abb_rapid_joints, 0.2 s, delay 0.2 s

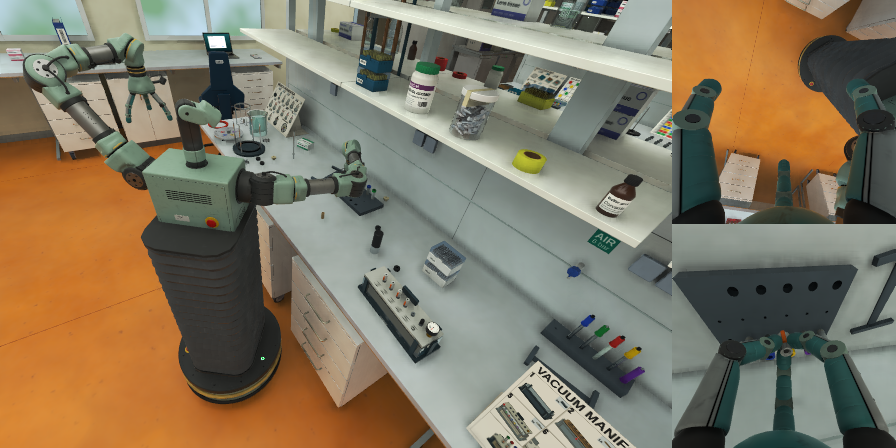R joints 77 66 -74 79 -136 91 156, 572 -553 1034, 33 -16 -93, 93 19 30, 7, tips 0 -11 145, 11 6 146, -9 5 144. L joints 0 140 26 106 -74 115 -98, 319 319 1366, 0 0 -100, 0 -100 0, 142, tips 0 82 147, 71 -41 147, -71 -41 147. Torso joints 448. Base. Camera -843 -486 1903, 77 0 -64, 9 -99 11
T_ROB_R: MoveAbsJ [77.0,66.2,-73.6,78.5,-136.2,90.6,156.5], vmax, fine, tool0;
T_ROB_R: g_MoveTo 6.6;
T_ROB_R: Set_thumb [0.0,-10.5,145.0];
T_ROB_R: Set_index [11.2,5.9,146.0];
T_ROB_R: Set_middle [-9.3,5.2,144.3];
T_ROB_L: MoveAbsJ [0.1,139.6,26.0,105.7,-73.8,115.0,-98.2], vmax, fine, tool0;
T_ROB_L: g_MoveTo 142.1;
T_ROB_L: Set_thumb [0.0,82.0,146.6];
T_ROB_L: Set_index [71.1,-41.0,146.5];
T_ROB_L: Set_middle [-71.1,-41.0,146.5];
Set_torso [448.1];
Set_base [0.0,0.0,0.0];

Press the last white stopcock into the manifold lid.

T_ROB_R: MoveAbsJ [72.1,87.0,-71.0,97.7,-129.1,89.4,156.9], vmax, fine, tool0;
T_ROB_R: g_MoveTo 17.3;
T_ROB_R: Set_thumb [0.0,10.9,131.0];
T_ROB_R: Set_index [-18.8,-11.3,122.1];
T_ROB_R: Set_middle [16.4,-7.9,125.5];
T_ROB_L: MoveAbsJ [-0.1,139.6,26.1,105.6,-73.8,114.9,-98.2], vmax, fine, tool0;
